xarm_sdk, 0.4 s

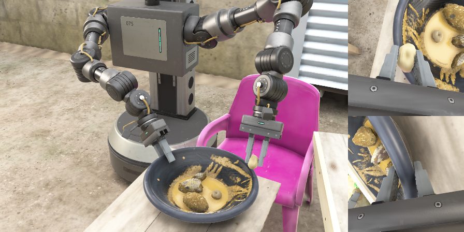R 553 322 463, 28 66 -70, -29 -64 -71, 26. L 535 586 527, 51 -1 -86, 0 -100 1, 25. Camera 1350 746 1101, -79 -40 -47, -44 90 -2
right.set_servo_cartesian([552.8, 321.8, 462.6, -134.4, 0.4, -23.7])
right.set_gripper_position(201)
left.set_servo_cartesian([534.7, 586.0, 526.6, 179.5, -30.6, 0.1])
left.set_gripper_position(194)

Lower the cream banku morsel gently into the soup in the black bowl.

right.set_servo_cartesian([551.9, 323.0, 463.3, -134.2, 0.0, -23.2])
right.set_gripper_position(6)
left.set_servo_cartesian([567.2, 498.2, 517.5, 179.7, -23.0, 3.8])
left.set_gripper_position(192)
